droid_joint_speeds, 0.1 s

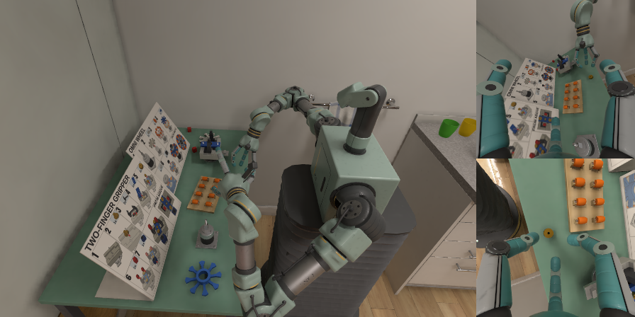R joints 71 79 -75 138 -122 72 -101, 386 -268 897, 33 35 -88, 77 -64 3, 48, tips 0 -38 147, 26 15 147, -25 14 147. L joints 47 28 -14 132 -118 88 -124, 416 33 1121, 23 -95 -23, -97 -20 -14, 142, tips 0 82 147, 71 -41 147, -71 -41 147. Torso joints 311. Base. Camera 360 703 1711, 3 -78 -62, -100 -6 3

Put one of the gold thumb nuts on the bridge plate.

[-0.01, 0.00, 0.00, 0.02, -0.02, 0.00, 0.02, 0.74, 0.000, 0.038, 0.000, 0.000, 0.000, 0.000, 0.000, 0.000, 0.000, 0.00, 0.00, 0.00, 0.00, 0.00, 0.00, 0.00, 0.00, 0.000, 0.000, 0.000, 0.000, 0.000, 0.000, 0.000, 0.000, 0.000, 0.000, 0.000, 0.000, 0.00]
